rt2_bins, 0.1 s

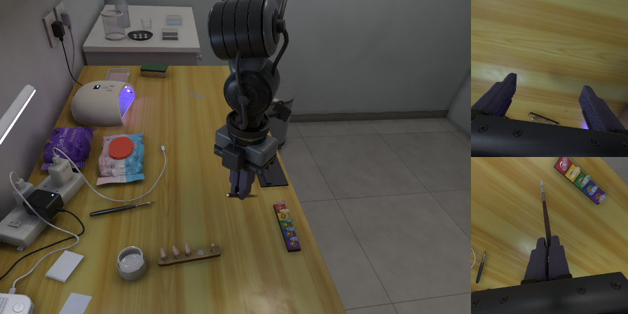R 408 -204 124, 0 0 -100, -73 69 0, 7. L 434 167 116, 12 0 -99, 0 100 0, 94. Base. Camera 512 207 540, -16 -76 -63, -99 16 7

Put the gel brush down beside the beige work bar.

0 134 126 128 128 128 152 236 128 128 128 128 128 128 0 128 128 128
